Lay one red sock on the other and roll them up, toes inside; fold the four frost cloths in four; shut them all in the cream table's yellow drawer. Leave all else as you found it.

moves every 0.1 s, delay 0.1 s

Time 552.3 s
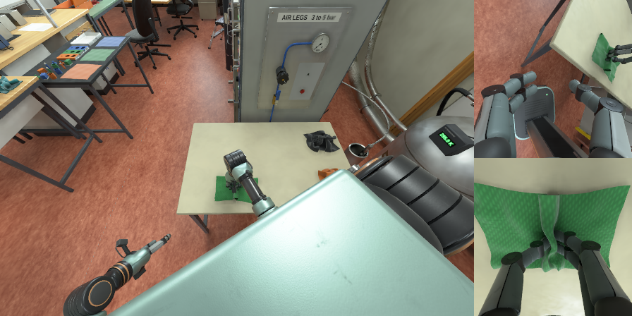C556 R496688329500600500400500501001t500488646i512507648m488507648e536630260 L428668264523578558580451535051t500534645i512466646m488467647e442617156 E470556

Rt500507497i500494497m500494497
Rt500517493i500488494m500488494
Rt500525487i500482490m500482490
Rt500526486i500480489m500480489
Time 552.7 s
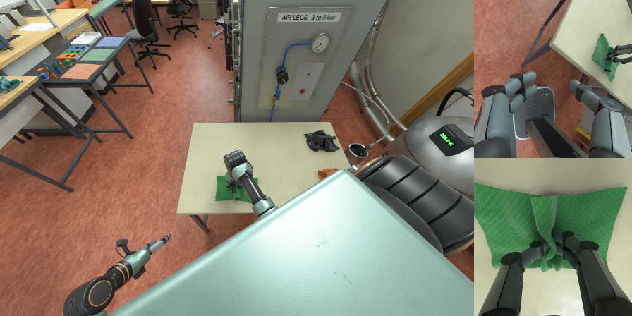C556 R496688329500600500400500501000t500489646i512505647m488505647e536630260 L428668264523578558580451535051t500534645i512466646m488467647e442617156 E470556

hold
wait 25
R502497500
R502492500
R501486500
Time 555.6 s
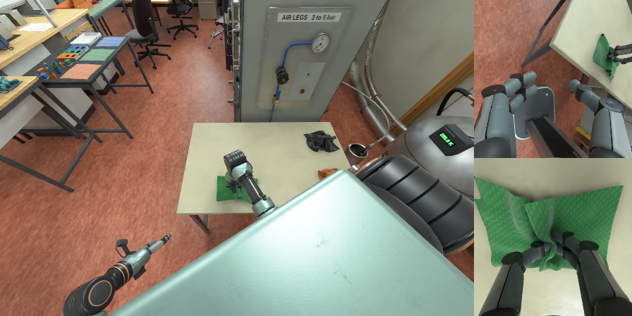C556 R497688329500600500400500501000t500491645i512504647m488505647e536630260 L428668264523578558580451535051t500534645i512466646m488467647e442617156 E470556

R501482499
R501480499
R501480499
R501480500
